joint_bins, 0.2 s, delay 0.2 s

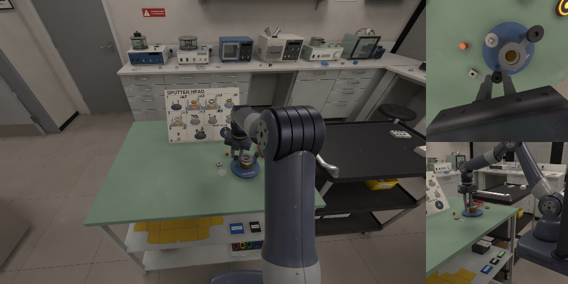R joints -8 42 68 -1 70 29, 581 72 94, 0 -1 -100, -35 -94 1, 24. Torso joints 474. Base. Head 3 40. Camera 27 157 649, 76 3 -65, 4 -100 0

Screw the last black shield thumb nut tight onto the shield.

128 128 127 127 129 195 37 128 128 128 128 128 128
